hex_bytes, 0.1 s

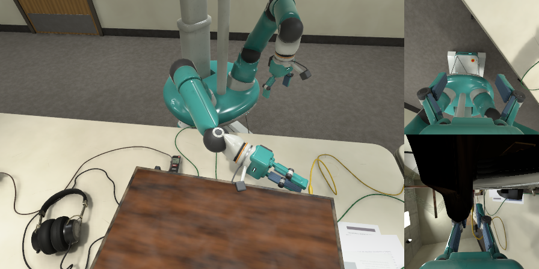R 217 544 303, 84 19 -50, -20 98 4, 18. L 255 592 726, 0 100 0, -80 0 -60, 96. Camera 736, -3 75 66, 100 4 0

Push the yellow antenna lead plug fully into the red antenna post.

7A77D4713800800800640800800800800800800000
